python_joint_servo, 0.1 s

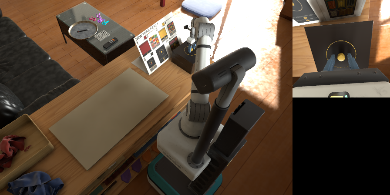R joints 51 49 76 0 55 -51, 475 -504 133, 0 0 -100, 1 -100 0, 40. Torso joints 494. Base. Camera -212 643 1308, 42 -41 -81, -70 -71 0
arm.servo_j([0.883, 0.857, 1.325, 0.003, 0.956, -0.893])
arm.gripper.move(0.040)
torso.move(0.494)
base.move(0.000, 0.000, 0.000)

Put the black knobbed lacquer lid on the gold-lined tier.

arm.servo_j([0.881, 0.835, 1.324, -0.008, 0.978, -0.884])
